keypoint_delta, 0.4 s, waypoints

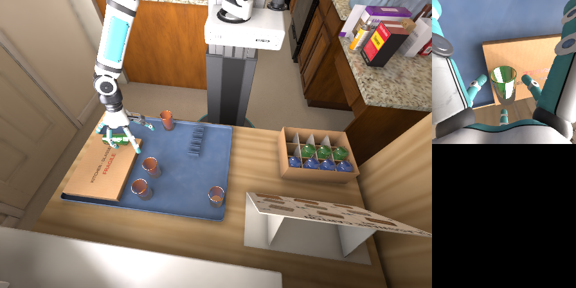R -372 680 485, -4 98 -21, -90 -13 -42, 158, tips 0 -118 127, 111 -36 129, 27 38 151, -69 95 129, -44 -14 150. Base. Camera 1552, 1 83 56, 100 -2 0

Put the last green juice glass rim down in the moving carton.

R453505506499501509509499487t500500500i500500500m500498499r500500499l503501499 B500500500
